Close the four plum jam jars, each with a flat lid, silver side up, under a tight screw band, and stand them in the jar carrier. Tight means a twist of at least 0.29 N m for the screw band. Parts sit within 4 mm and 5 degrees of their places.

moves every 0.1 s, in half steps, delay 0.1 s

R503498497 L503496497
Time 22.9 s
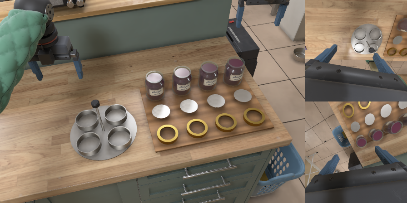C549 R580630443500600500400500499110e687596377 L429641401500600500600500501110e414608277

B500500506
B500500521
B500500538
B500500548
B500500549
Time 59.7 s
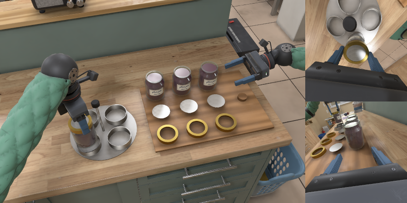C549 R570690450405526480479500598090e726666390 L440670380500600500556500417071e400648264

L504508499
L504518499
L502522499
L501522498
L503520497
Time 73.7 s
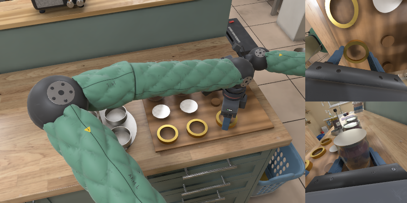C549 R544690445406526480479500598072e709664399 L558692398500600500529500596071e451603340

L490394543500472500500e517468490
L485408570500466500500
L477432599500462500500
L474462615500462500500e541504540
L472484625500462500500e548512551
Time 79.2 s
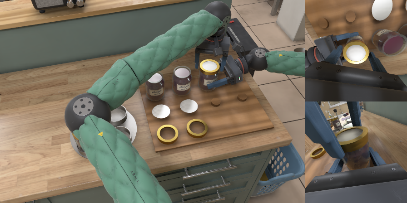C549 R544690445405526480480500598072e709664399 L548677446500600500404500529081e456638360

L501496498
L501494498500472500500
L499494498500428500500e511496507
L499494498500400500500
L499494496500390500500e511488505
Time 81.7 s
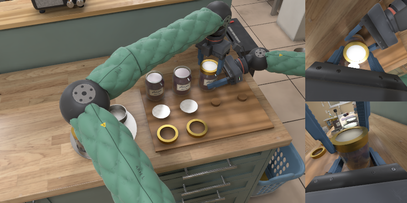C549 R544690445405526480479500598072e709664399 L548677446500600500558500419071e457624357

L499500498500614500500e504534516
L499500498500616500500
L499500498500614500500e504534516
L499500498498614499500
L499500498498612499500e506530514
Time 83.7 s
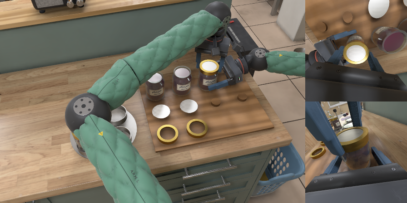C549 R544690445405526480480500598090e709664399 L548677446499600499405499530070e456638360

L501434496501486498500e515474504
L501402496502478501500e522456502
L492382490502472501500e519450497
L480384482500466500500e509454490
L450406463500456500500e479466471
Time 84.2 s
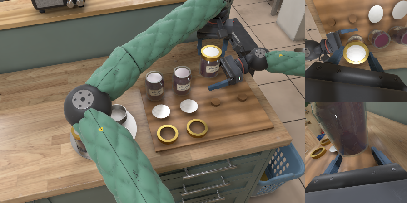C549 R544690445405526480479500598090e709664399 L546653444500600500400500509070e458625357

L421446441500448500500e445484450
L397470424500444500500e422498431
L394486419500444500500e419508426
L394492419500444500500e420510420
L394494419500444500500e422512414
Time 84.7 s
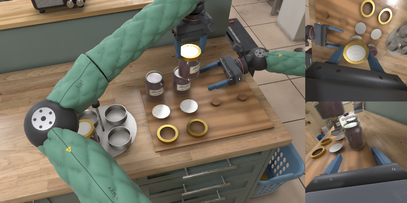C549 R544690445405526480479500598090e709664399 L521646426500600500408500460070e437623337

L392494418499444502500e425516411
L392496418499444502500e431520410
L394494419500444500500e436522408
L394496419500444500500e441526407
L394494419500444500500e447526407
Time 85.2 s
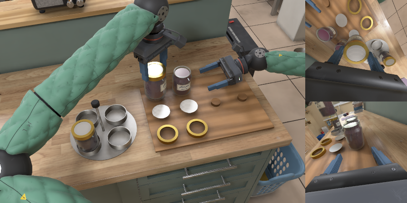C549 R544690445405526480479500598090e709664399 L492646405500600500441500420070e417627310

L396494417500444500500e451530406
L401502421500444500500e459534410
L404514426498442501500e462540413
L432542446498446501500e472538434
L464574471500452500500e481538457
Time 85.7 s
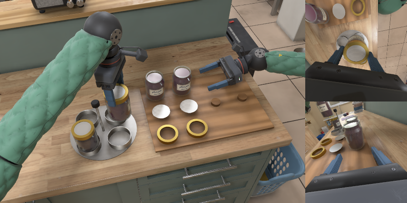C549 R544690445405526480479500598090e709664399 L467651386500600500489500401070e406636284

L492588492500462500500
L501578498499470502500
L502554499499478502500
L503530497500486500500
L503508497
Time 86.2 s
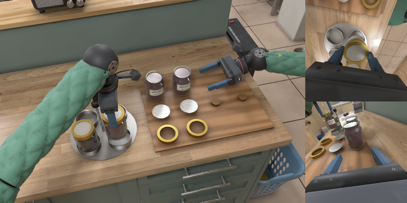C549 R544691445405526480479500598090e709664399 L465669385499600500514500401070e403643280

hold
hold
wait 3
L505492497
L507492498
hold
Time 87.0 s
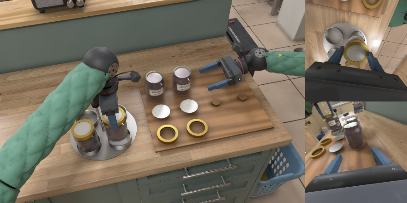C549 R544690445405526480479500598090e709664399 L466670385500600500515500401070e403643279

hold
hold
L503502497
L503514497
L503522497
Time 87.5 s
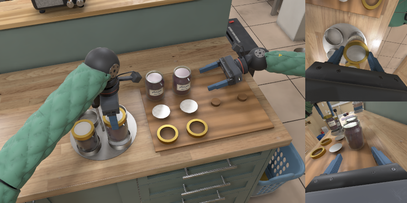C549 R544690445405526480479500598090e709664399 L466672385500600500515500401070e403644279

L503526497
L503520497e500504506
L502514499e502500509
L502506499e502500509
L502504499500498500514
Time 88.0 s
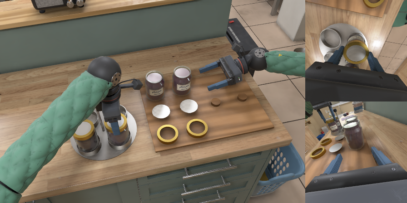C549 R544690445405526480479500598090e709664399 L466678385500600500515500401070e402646278

hold
hold
hold
hold
hold
L503476497
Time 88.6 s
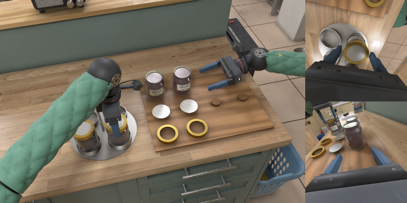C549 R544690445405526480479500598090e709664399 L466679385500600500516500401084e402646278

L506456500500498500496
L530440512500480500500
L559438527500458500500
L590452543499434502500e533446590
L606476552499420502500e543444601
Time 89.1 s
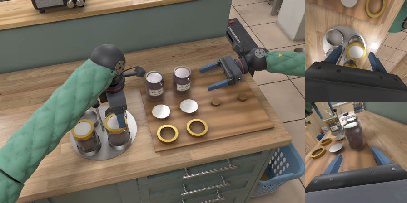C549 R544690445405526480479500598090e709664399 L472668388500600500531500405080e405641285

L617490557500412500500e549448607
L617496557502408499500e556454607
L615502557502408501500e559456603
L614514554500410500500e565460603
L608528551500410500500e565470597
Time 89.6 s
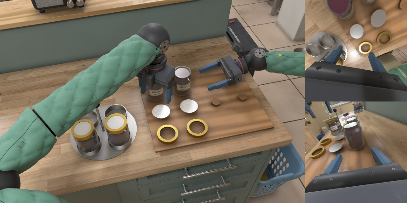C549 R544690445405526480479500598090e709664399 L504666405499600499593501463080e421624315

L601544549502412501500e560482589
L581564539502424499500e552498576
L560578529502436499500e541510563
L537576516502454499500e525522546
L517564507502472499500e514528533
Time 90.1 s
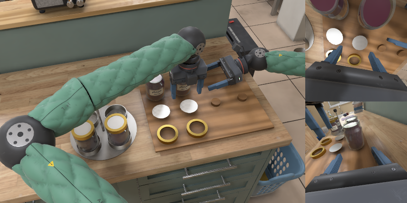C549 R544691445405526480479500598090e709664399 L526682416499600499595501533080e433621332

L506544502501484498500e507522521
L501522498500492500500e505516514
L501506498
hold
hold
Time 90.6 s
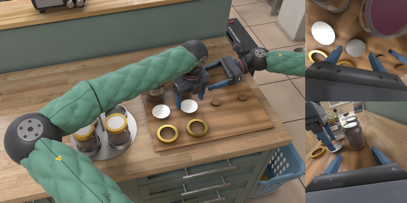C549 R544690445405526480479500598090e709664399 L528691416499600500590501543080e433624333

L501498498
hold
hold
hold
L499498498
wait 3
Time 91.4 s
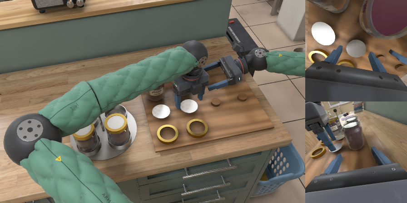C549 R544690445405526480479500598090e709664399 L527691416499600500590501543080e433624333

L501508496500500500496
L499520496
L499522498
L501516498
L501508498
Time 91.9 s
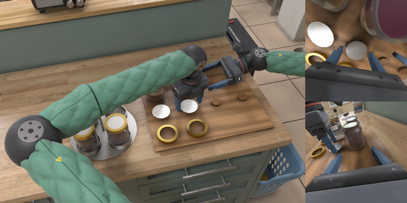C549 R544690445405526480479500598090e709664399 L527696416499600499590501543076e433626334

L501502498
hold
L502498499500500500484
hold
L501498498
hold
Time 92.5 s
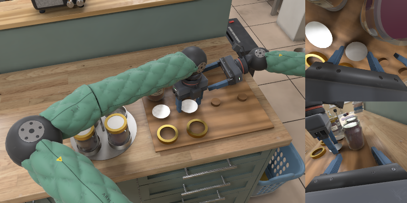C549 R544690445405526480479500598090e709664399 L527697416499600499590501543064e433627334

hold
hold
L501478498500498500495
L501454498500496500500e508482502
L502422499500494500500
L502400501500492500500
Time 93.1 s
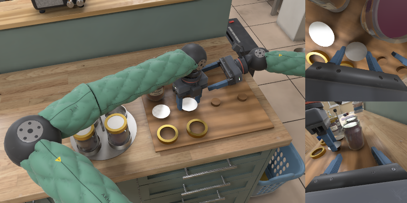C549 R544690445405526480479500598090e709664399 L527692416500600499590501544063e433624333

L499390512500488500500e520462503
L496398530500482500500e528462512
L488428567500476500500e540476534
L482468597500474500500e548496553
L480502594501476502500e543510555
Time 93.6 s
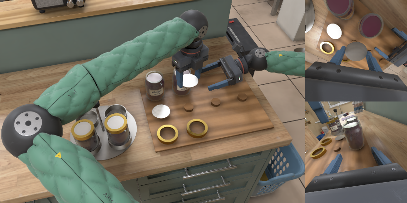C549 R544690445405526480479500598090e709664399 L525667427500600499581500558063e440614336

L487516571501480502500e535514547
L491518539502488501500
L496514513502494501500
L500508500
hold
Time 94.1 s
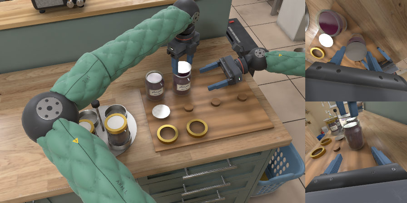C549 R544690445405526480479500598090e709664399 L522671440500600499573501568063e444615340

hold
hold
hold
L499508496
L499516496
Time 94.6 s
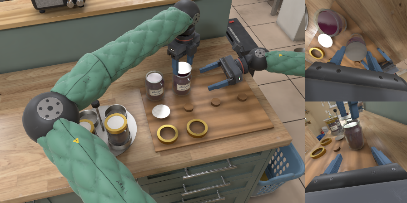C549 R544690445405526480479500598090e709664399 L522672440499600499573501568063e444616341

L501514498
L501508498500500500510
hold
hold
hold
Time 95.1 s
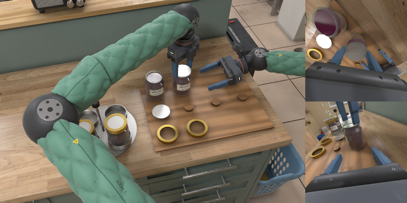C549 R544690445405526480479500598090e709664399 L522675440499600499573501568063e443617341

hold
hold
R483496495 L502478494502498501508
R465496490 L505462483502496501511
R450496486 L511466445500486500500e492484483
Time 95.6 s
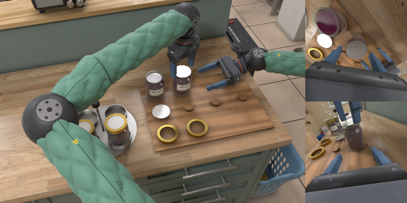C549 R542690444405526480479500598090e708664400 L523672440499600500573501569084e443617341

R440498483 L518478405500472500500e479482465
R436498482 L524488382500466500500e471484455
R436498482 L527500373501462498500e470488452
R444496486 L528516377499462498500e472494459
R449498488 L526532385498462499500e476502468
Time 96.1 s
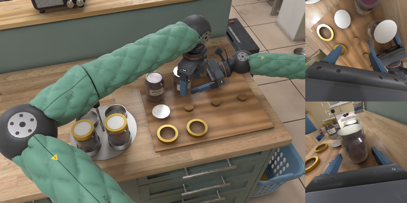C549 R526690441406526480479500598090e696663404 L528669413500600501551499586084e436611328

R463498492 L523556401498464499500e479514480
R479496494500500500486 L520574420498470499500e483522493
L513576452498478499500e492526508
R501496498502500501472 L509570474500486500500e498528516
L505546489500492500500
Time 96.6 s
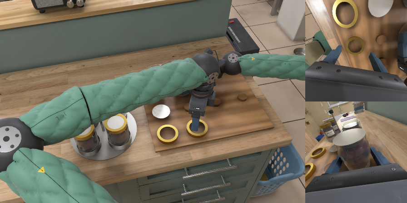C549 R519690440406526480479500598073e689662406 L532687393500600500527500596084e430612321

L501522496
L502508499
hold
hold
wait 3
L504496499
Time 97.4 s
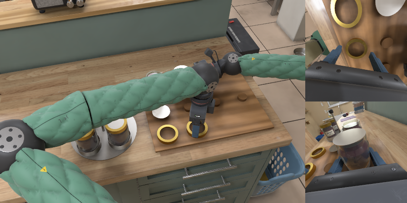C549 R519690440406526480479500598072e689662406 L532692392500600500524500597084e429615322

hold
hold
hold
L502512499
L502526501
L502528501
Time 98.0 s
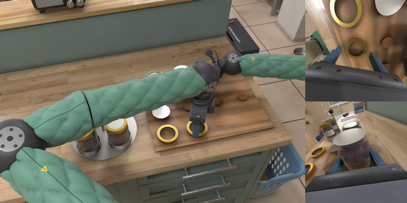C549 R519690440406526480479500598072e689662406 L532694392500600500524500597084e429617324

L502518499
L503510497
L502504499
L502500499
hold
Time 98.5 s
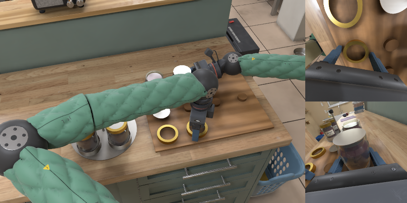C549 R519690440406526480479500598072e689662406 L533698393500600500524500597084e429618324

L502498499500498500481
hold
hold
hold
hold
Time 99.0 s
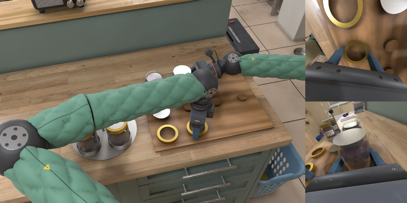C549 R519690440406526480479500598072e689662406 L533698393500600500524500597071e429618325

hold
L503496497500500500492
hold
hold
hold
L501476498500498500500e507490504
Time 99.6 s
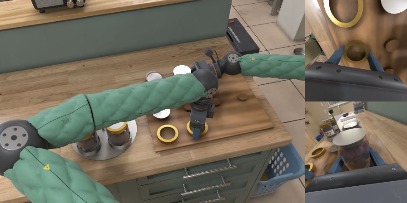C549 R519690440406526480479500598072e689662406 L533698392500600500524500597071e429618324

L502452501500494500500
L500420506500488500500
L499398518499480502500
L494392544499472502500e526460505
L487406571500468500500e535462518
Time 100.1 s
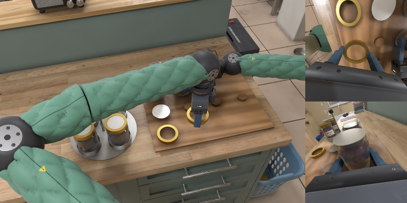C549 R519690440406526480479500598072e689662406 L532680396500600500512500599071e431612322

L481432599500466500500e538478535
R502498499500500500500 L476460616502464501500e543492553
L474484626501464502500e548502565
L474496626502466501500e552506568
L479504606502472501500
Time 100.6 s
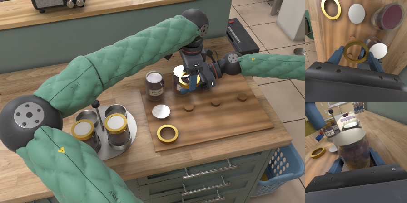C549 R519690440406526480479500598072e689662406 L526668424500600499480501598071e440605329

L484506581502476501500
L489510547501482502500
L494508521501490502500
L498504506502496501500
hold
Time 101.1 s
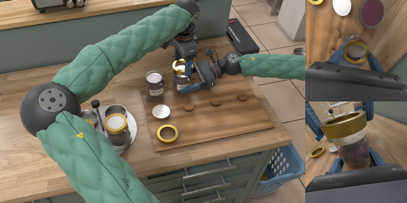C549 R519690440406526480479500598072e689662406 L522670440500600499464501593071e447606338

hold
hold
L502506499
L502516499
L503520497
L503518497e508512517
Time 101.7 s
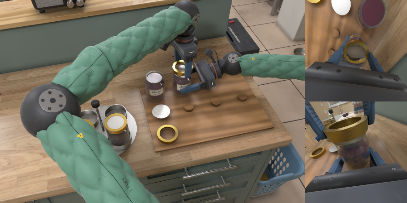C549 R519690440406526480479500598072e689662406 L522672440500600500464500593071e447607339

L502512499
L502504499500508500500
L503502497500546500500
L503502497500590500500e497536520
L502502499500610500500
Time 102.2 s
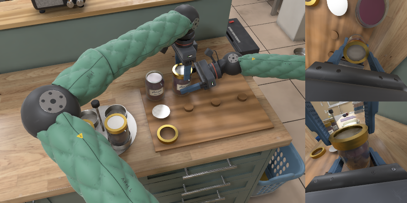C549 R519690440405526480479500598072e689662406 L522675440499600500486500599071e446611340

L502502499500614500500e496542522
L503502497501616498500
L503502497501616498500e497540520
L503502497500614500500
L503502497500616500500e501534519
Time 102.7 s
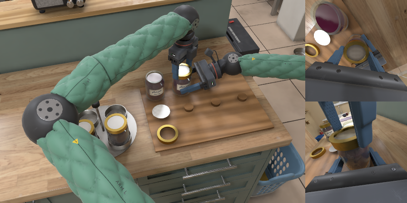C549 R519690440406526480479500598072e689662406 L522676440500600500572500570071e443617341

L503502497498616499500
L503502497498616499500e501536519
L502502499499616498500
L503502497501614498500e502534517
L503502497500614500500
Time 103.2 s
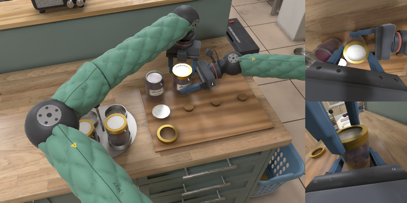C549 R519690440406526480479500598072e689662406 L522676440499600500596501471071e441624343

L502502499498618499500e503532518
L502502499498616499500
L503502497500614500500e502530515
L502502499498610499500
L502502499498610499500e506526516
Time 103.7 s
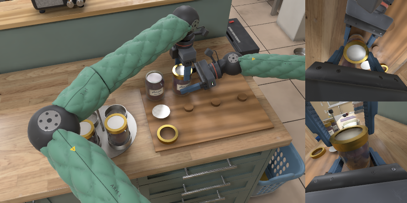C549 R519690440406526480479500598072e689662406 L522676440499600500522501402071e440630344

L503502497498610499500
L503502497498610499500e508526517
L502502499498608499500
L502502499498612499500e508526517
L502502499500610500500
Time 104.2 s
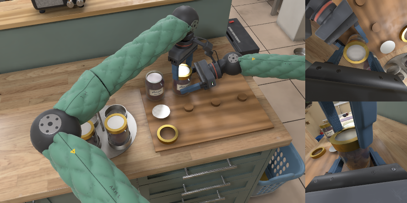C549 R519690440406526480479500598072e689662406 L522676440500600500429500429071e440635345

L502502499500610500500e506524514
L502502499500610500500
L502502499500594500510e507518512
L502502499500554500500
hold
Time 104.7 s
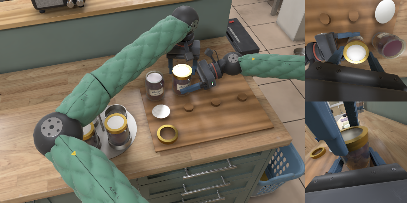C549 R519690440405526480479500598072e689662406 L522677440500600500403500522080e440639347

hold
L501494496500484500500
L501494496500442500500
L503494497500406500500e509494507
L502494499499394502500
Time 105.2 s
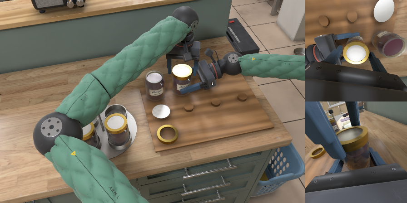C549 R519690440405526480479500598072e689662406 L522677440500600500400500507081e439639346

L502496499499392502500e511490507
L502496499502390501500
L502496499502390501500e509490507
L503498497500386500500
L502496499500386500500e511488507
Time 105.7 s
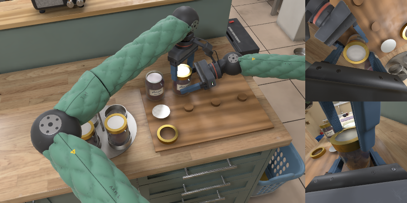C549 R519690440405526480479500598072e689662406 L522677440500600500441500419081e440634345

L501498498500388500500
L501494498500384500500e511484505
L502498499500388500500
L502496499500388500500e514484508
L502498499499388502500
